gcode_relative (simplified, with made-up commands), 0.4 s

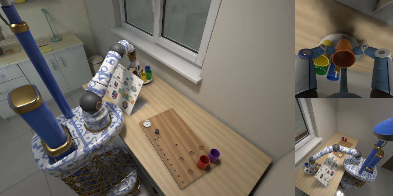R 583 345 852, 14 -1 -99, 15 99 2, 49, tips 0 -33 138, 28 16 135, -28 16 135. Base. Camera -59 -617 1675, 45 55 -70, 78 -63 0

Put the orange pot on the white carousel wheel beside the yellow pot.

G91 G1 X-4.5 Y0.0 Z-6.2 A0.5 B0.2 C-0.1 S34.1
